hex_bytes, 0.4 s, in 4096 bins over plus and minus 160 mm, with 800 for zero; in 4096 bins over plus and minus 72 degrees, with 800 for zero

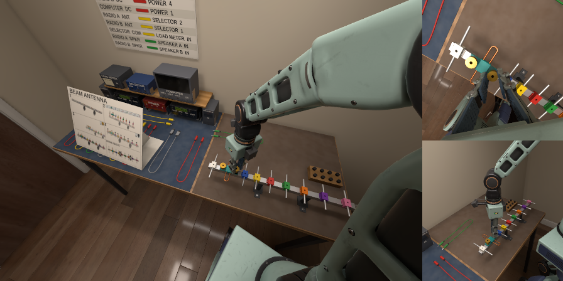R 99 541 299, 0 100 0, 86 0 51, 22. Head 33 52. Camera 675, 0 78 62, 100 0 0

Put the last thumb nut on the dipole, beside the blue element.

8008008007FE80281DC20800800
